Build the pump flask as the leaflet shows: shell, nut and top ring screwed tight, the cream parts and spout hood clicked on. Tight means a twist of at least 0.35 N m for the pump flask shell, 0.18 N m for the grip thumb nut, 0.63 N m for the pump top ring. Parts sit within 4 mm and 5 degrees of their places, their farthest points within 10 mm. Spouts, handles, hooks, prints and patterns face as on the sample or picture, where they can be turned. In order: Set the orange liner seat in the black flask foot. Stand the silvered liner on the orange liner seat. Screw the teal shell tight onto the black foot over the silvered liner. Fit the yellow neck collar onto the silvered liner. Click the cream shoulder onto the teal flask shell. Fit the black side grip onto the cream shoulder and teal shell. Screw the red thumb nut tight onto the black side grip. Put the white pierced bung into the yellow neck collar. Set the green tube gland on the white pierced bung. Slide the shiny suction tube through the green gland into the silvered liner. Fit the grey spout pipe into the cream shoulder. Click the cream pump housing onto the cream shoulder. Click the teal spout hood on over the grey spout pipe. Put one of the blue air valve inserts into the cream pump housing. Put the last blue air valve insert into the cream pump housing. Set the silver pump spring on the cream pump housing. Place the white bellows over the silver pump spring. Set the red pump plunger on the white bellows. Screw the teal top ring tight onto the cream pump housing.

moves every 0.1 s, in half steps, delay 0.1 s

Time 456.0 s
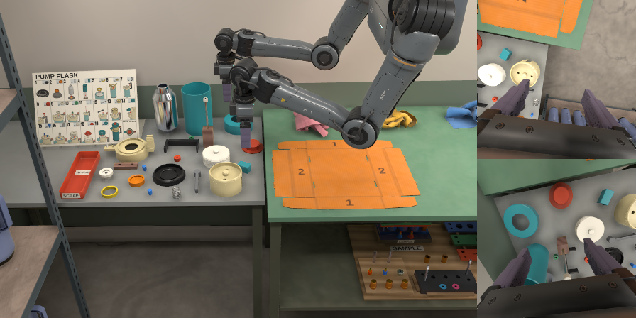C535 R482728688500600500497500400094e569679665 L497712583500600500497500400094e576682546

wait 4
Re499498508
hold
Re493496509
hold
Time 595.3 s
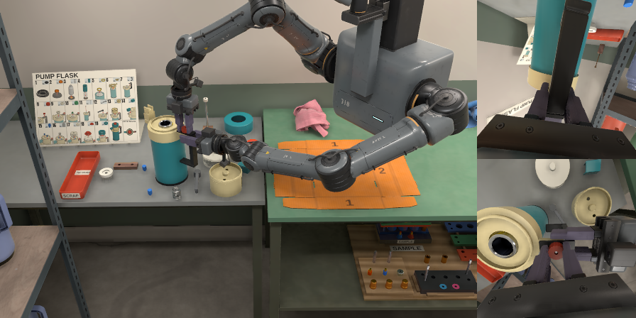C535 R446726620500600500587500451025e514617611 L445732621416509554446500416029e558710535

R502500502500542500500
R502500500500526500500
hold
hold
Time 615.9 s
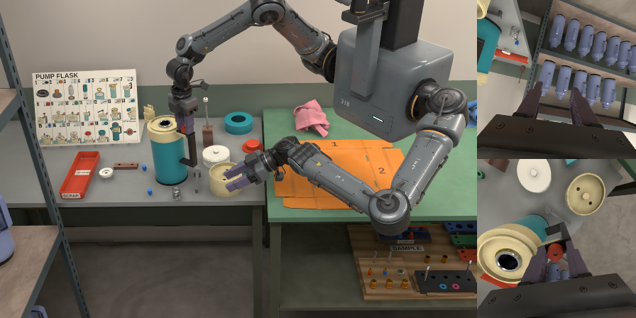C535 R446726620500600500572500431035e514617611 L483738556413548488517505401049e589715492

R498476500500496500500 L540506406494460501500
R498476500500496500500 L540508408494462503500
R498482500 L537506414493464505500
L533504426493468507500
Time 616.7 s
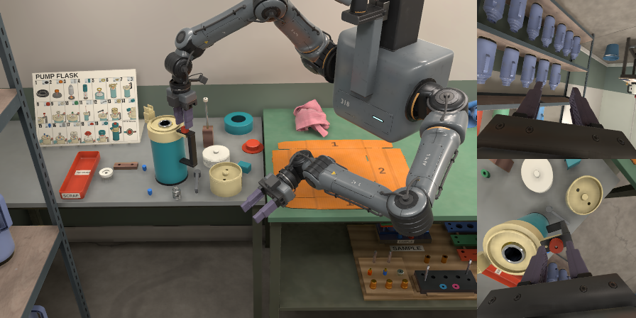C535 R446721620500600500574500433035e516615612 L498740523425539447558500418049e594702482

L500502500
hold
hold
B500501503
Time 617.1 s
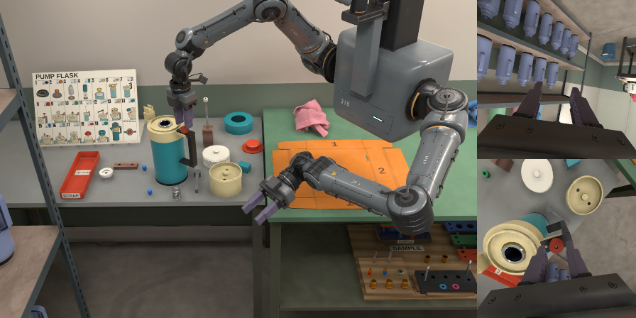C535 R446721620500600500574500432035e516615612 L498740523425539446559500419049e594702482

B502502512
B505503524
B506506536
B507508547
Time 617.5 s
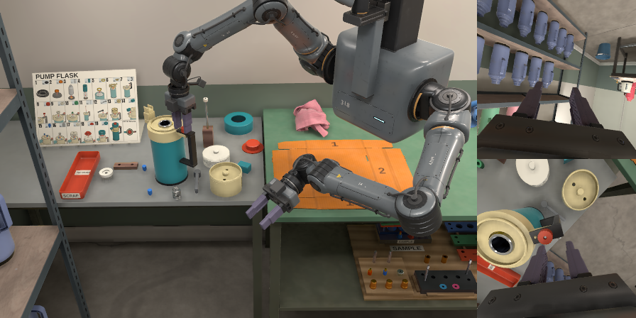C535 R445721607500600500578500438035e515615604 L504740513429539441564500423049e602702479

B509510557
B511511564
B512512569
B513512573
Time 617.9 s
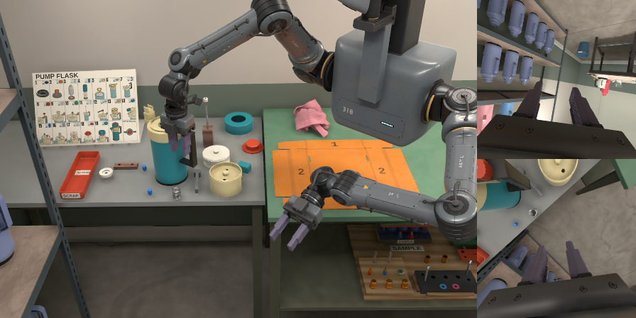C535 R447721569500600500589500454035e517615579 L523740488442539428578500437049e626702474

B514511574
B514510573
B513510569
B512509564
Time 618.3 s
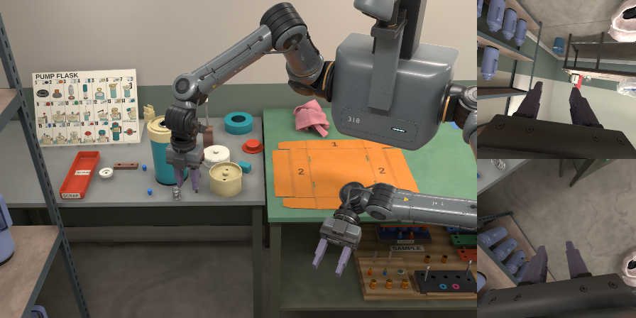C535 R458721526500600500597500475035e524615552 L550740465460539417590500456049e654702474

B511508556
B509507547
B507505537
B505503525
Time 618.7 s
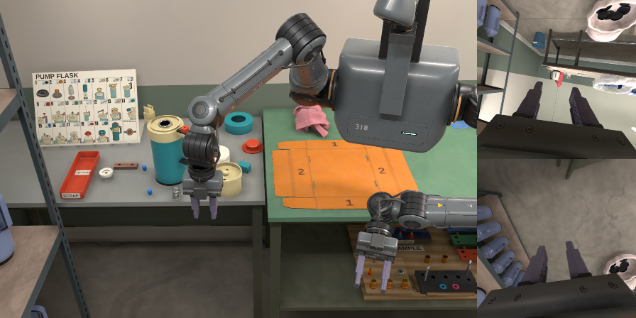C535 R471721499500600500600500490035e532615535 L572740453473539412595500470049e672702478

B502502512
hold
hold
hold
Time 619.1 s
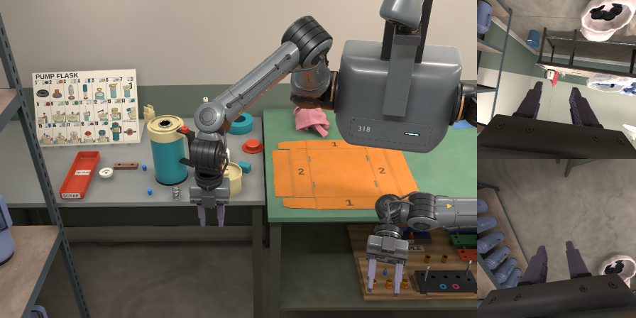C535 R473721496500600500600500492035e533615533 L575740452475539412596500472049e675702478

hold
hold
hold
hold
R490504513502498500523
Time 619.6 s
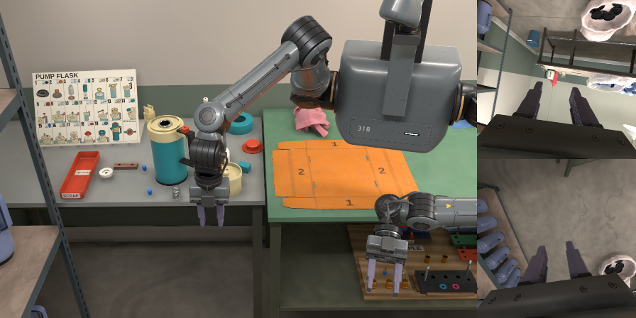C535 R473721496500600500600500492035e533615533 L575740452475539412596500472049e675702478

R478510528502496502500
R466516544503492504500
R454522559505488505500
R444528574507488505500
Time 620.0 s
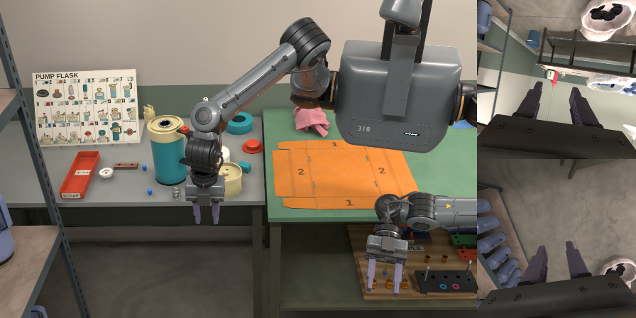C535 R468724503498600503600502497035e531617532 L575740452475539412596500472049e675702478

R435530583507486507500
R433530586507484507500
R435532587509484505500
R435532587509486505500
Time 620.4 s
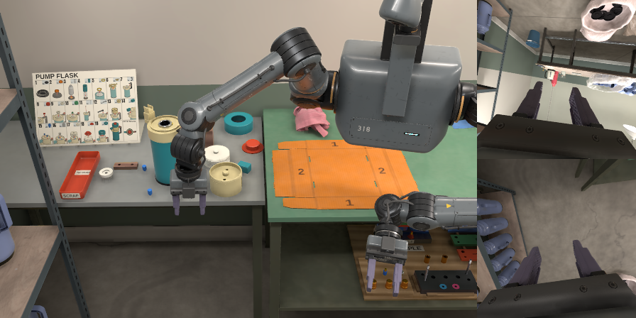C535 R453731522493599508599506509058e523623529 L575740452475539412596500472049e675702478

R433532586509486507500
R433532586509484507500
R435532587509484505500
R435530587509486505500
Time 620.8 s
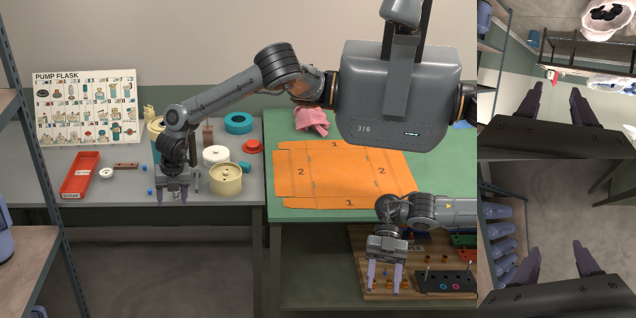C535 R438738541488598513597509521058e512631528 L575740452475539412596500472049e675702478

R433530586509486505500
R433530586509486505500
R433530586509486505500
R435532587511486505500
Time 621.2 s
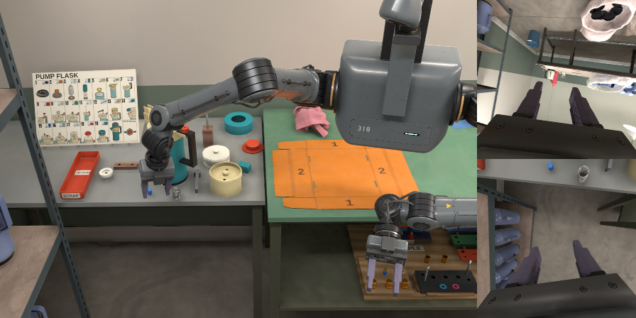C535 R423745561483597519594511532058e498641530 L575740452475539412596500472049e675702478

R435532587511486505500
R435530585509484505500
R433530586510486503500
R433530586512486503500
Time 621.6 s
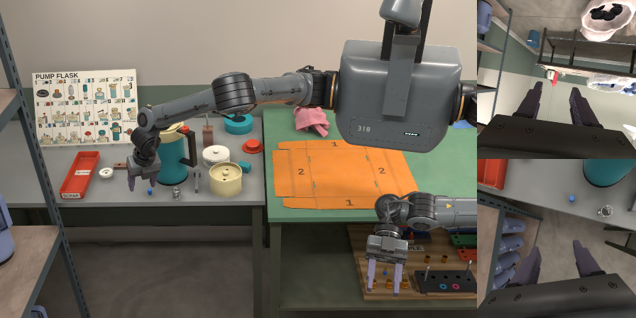C535 R409752580477594524589510544058e484652538 L575740452475539412596500472049e675702478

R435530587511486505500
R435532585512486503500
R435532585512486503500
R433530584512486503500
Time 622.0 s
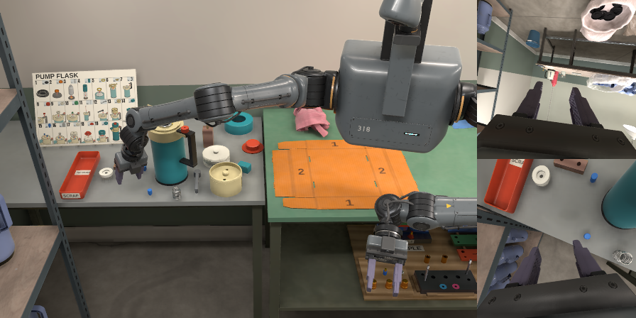C535 R394759600472591530584507554058e473664549 L575740452475539412596500472049e675702478

R433530584512486503500
R435530585512486503500
R437532583512486503500
R442528573510488503500
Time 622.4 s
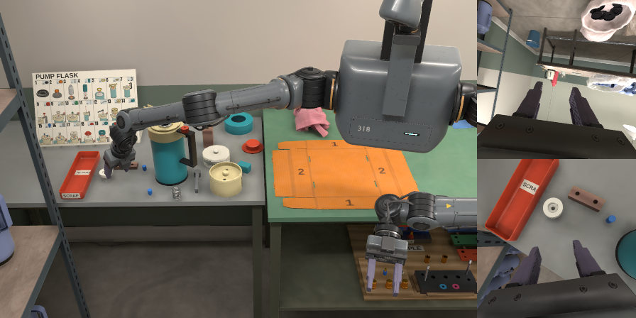C535 R379766619467588535577503564058e464676567 L574740452475539412596500472049e675702478

R452522561508490501500
R465516542506494501500
R477510525504496502500
R489506511
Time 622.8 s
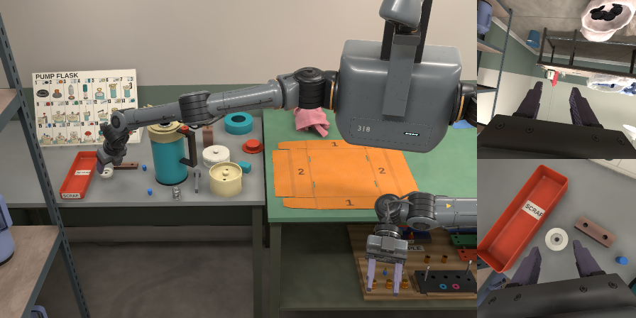C535 R369770632464585538573500568058e461683581 L574740452475539412596500472049e675702478

hold
hold
hold
R498508504
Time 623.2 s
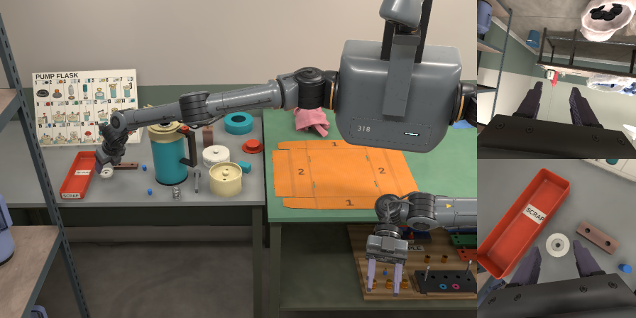C535 R368770633463585538572500569058e461684582 L575740452475539412596500472049e675702478

R493518509
R490524513
R490526513
R491524509
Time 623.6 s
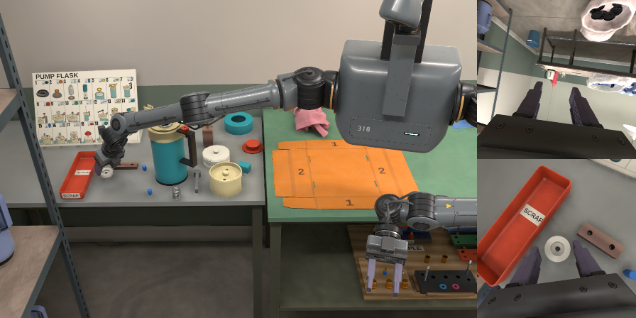C535 R366775635464585538573500569058e461688589 L574740452475539412596500472049e675702478

R493518507
R495508505
hold
hold
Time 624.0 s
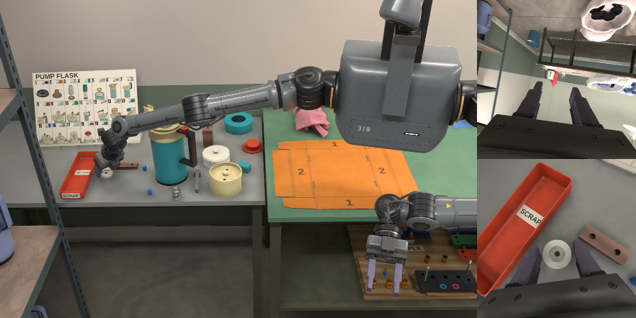C535 R365778636463585538573500569058e462691593 L575740452475539412596500472049e675702478

hold
R500500500500500500485
R500500500
hold
hold
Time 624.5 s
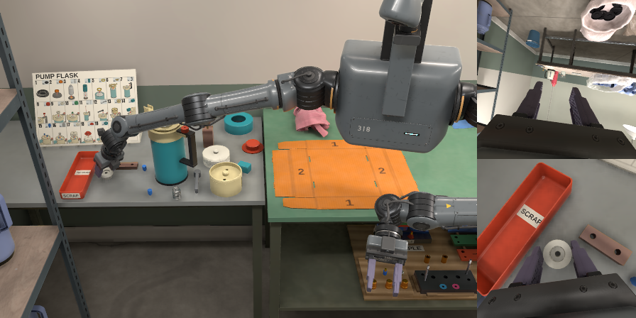C535 R365778636464585538573500569049e462691593 L575740452475539412596500472049e675702478

R500498500
R502486498
R504472497500500500494
R515456494500498500500
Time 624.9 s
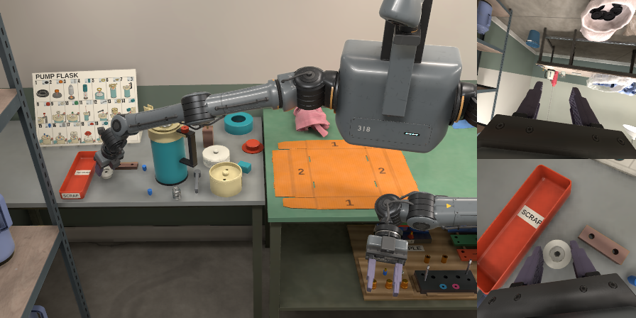C535 R366775636463585538572500569049e461688590 L575740452475539412596500472049e675702478

R529444494
R539428493500498498500
R549414492500496498500
R556408491502496500500
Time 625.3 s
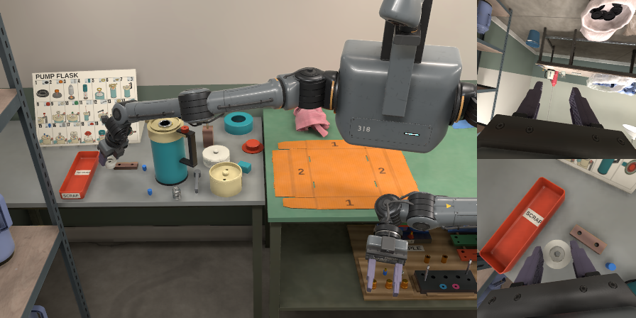C535 R373761634463585537571500570049e462679577 L575740452475539411596500473049e675702478

R558406489502496500500
R558406487500496498500
R558408487500496498500
R556410489500496498500
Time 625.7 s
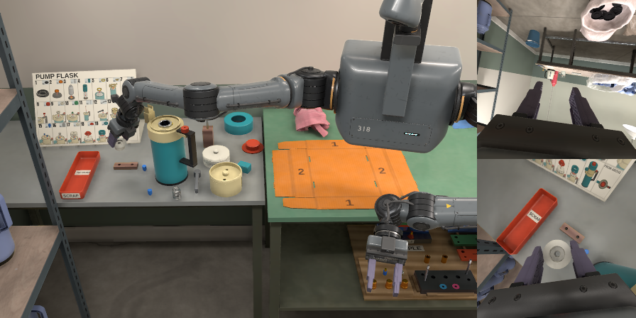C535 R387737631461585536568501573049e469664557 L574740452475539411596500473049e675702478

R558410487500496498500
R564414490500496498500
R571422495500494498500
R584446506500494498500
